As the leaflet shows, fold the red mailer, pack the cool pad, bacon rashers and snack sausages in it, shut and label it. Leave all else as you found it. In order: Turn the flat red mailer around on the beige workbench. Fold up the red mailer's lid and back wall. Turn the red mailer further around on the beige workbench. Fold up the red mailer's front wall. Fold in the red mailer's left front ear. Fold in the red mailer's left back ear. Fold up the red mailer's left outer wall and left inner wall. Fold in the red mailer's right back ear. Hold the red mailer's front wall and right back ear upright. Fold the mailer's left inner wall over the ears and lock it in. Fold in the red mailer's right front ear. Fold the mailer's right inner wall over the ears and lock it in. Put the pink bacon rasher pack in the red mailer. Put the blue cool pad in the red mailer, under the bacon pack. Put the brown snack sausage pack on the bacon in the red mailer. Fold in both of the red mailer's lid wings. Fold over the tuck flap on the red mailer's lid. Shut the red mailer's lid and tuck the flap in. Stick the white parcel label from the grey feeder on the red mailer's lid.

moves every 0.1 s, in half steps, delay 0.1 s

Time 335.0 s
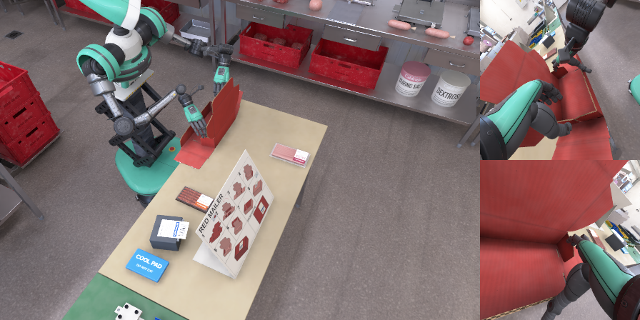C550 R451817567513599496552489415096t515464606i521630607m503633606r487631604l469625583e362794545 L475789615499600493521507598055t515488624i521419625m504418625r487417622l472415609e440781700

L546486611489500505500
Rm502483510 L553504611490500504500
Rt500502502m502483510 L556516611492500503500
Rm502482510 L557520610494500501500
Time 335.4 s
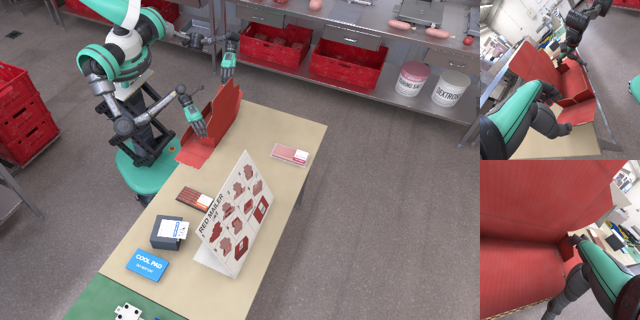C550 R451817567514599496552489415096t515464606i521630607m504633607r487631604l469625583e362794545 L485788638497599485521515597055t515488624i521419625m504418625r487417622l472415609e436780713

L556520609495500503500
L551532600493500504500
Rm502481510 L545554587492500503500
Rt501501501 L534582559492500503500
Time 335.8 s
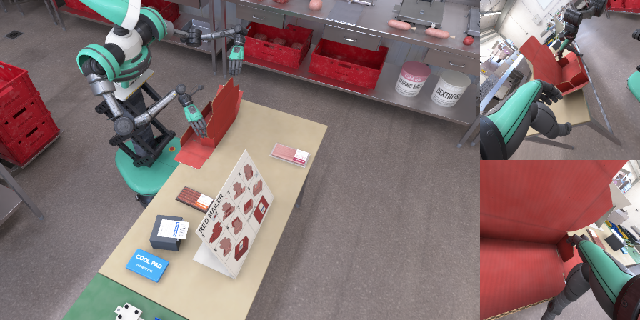C550 R451817567514599495552489415096t515464606i521630607m504632607r487631604l469625583e362794545 L494794659496598479521521595055t515488624i521419625m504418625r487417622l472415609e433779720

L521606529494500501500
R501528497m501480510 L498604482496500500500
L477576434498500501500
L473542427
